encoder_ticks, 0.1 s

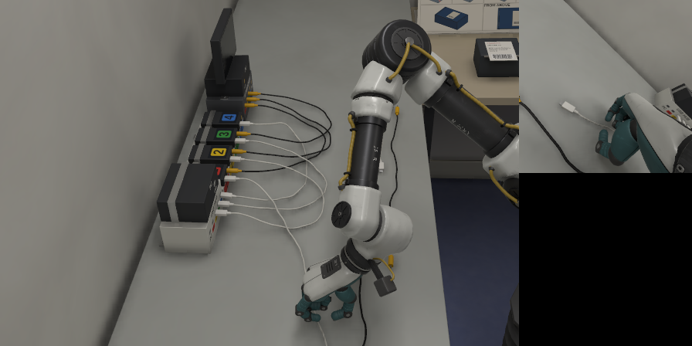R joints -4 129 125 -111 52 -79, 426 -355 874, 1 2 -100, 76 -64 0, 8, tips 18 31 107, 18 64 108, 6 44 74, -10 40 66, -22 39 60. Torso joints 193. Base. Camera 972 174 1815, -49 -61 -62, -73 67 -8
2000,3519,3467,789,2643,1146,8,18,31,107,18,64,108,6,44,74,-10,40,66,-22,39,60,193,0,0,2048

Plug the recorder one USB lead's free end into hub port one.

2008,3504,3470,785,2653,1140,8,18,31,107,18,64,108,6,44,74,-10,40,66,-21,39,60,193,29,23,2048
